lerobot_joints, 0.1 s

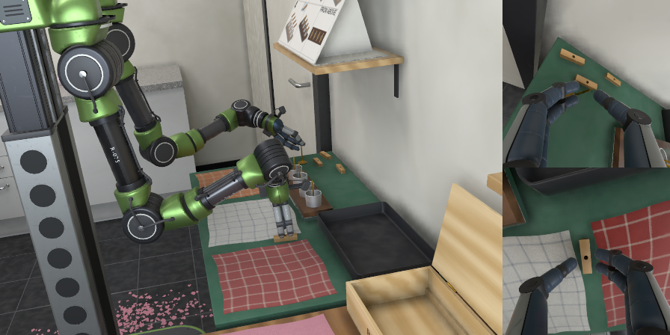R joints 9 2 115 43 -109 102, 479 -213 36, 9 -1 -100, -10 -100 0, 26, tips 0 -22 146, 12 21 146, -12 20 146. L joints 25 8 95 74 -75 70, 652 300 76, 74 -20 -65, 18 -86 47, 21, tips 0 19 145, 12 -19 147, -12 -19 147. Torso joints 568. Base. Camera 260 -1405 695, 12 92 -37, 98 -16 -10
{"right_j1.pos": 9.3, "right_j2.pos": 2.5, "right_j3.pos": 114.5, "right_j4.pos": 43.1, "right_j5.pos": -108.8, "right_j6.pos": 102.0, "right_grip.pos": 20, "right_thumb_x.pos": 0.0, "right_thumb_y.pos": -22.1, "right_thumb_z.pos": 145.6, "right_index_x.pos": 11.5, "right_index_y.pos": 20.8, "right_index_z.pos": 146.2, "right_middle_x.pos": -11.5, "right_middle_y.pos": 20.2, "right_middle_z.pos": 146.4, "left_j1.pos": 25.1, "left_j2.pos": 8.3, "left_j3.pos": 95.1, "left_j4.pos": 74.4, "left_j5.pos": -74.7, "left_j6.pos": 69.8, "left_grip.pos": 17, "left_thumb_x.pos": 0.0, "left_thumb_y.pos": 19.4, "left_thumb_z.pos": 145.4, "left_index_x.pos": 11.5, "left_index_y.pos": -18.6, "left_index_z.pos": 146.6, "left_middle_x.pos": -11.5, "left_middle_y.pos": -18.5, "left_middle_z.pos": 146.7, "t1.pos": 568.5, "forward.pos": 0.0, "left.pos": 0.0, "turn_left.pos": 0.0}

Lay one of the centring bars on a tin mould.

{"right_j1.pos": 9.3, "right_j2.pos": 1.7, "right_j3.pos": 113.2, "right_j4.pos": 42.6, "right_j5.pos": -107.3, "right_j6.pos": 100.5, "right_grip.pos": 20, "right_thumb_x.pos": 0.0, "right_thumb_y.pos": -21.8, "right_thumb_z.pos": 144.8, "right_index_x.pos": 11.5, "right_index_y.pos": 21.0, "right_index_z.pos": 146.2, "right_middle_x.pos": -11.5, "right_middle_y.pos": 20.4, "right_middle_z.pos": 146.3, "left_j1.pos": 25.1, "left_j2.pos": 8.3, "left_j3.pos": 95.1, "left_j4.pos": 74.4, "left_j5.pos": -74.7, "left_j6.pos": 69.8, "left_grip.pos": 17, "left_thumb_x.pos": 0.0, "left_thumb_y.pos": 19.4, "left_thumb_z.pos": 145.3, "left_index_x.pos": 11.5, "left_index_y.pos": -19.4, "left_index_z.pos": 146.4, "left_middle_x.pos": -11.5, "left_middle_y.pos": -18.1, "left_middle_z.pos": 146.6, "t1.pos": 568.4, "forward.pos": -0.1, "left.pos": -0.1, "turn_left.pos": 0.0}
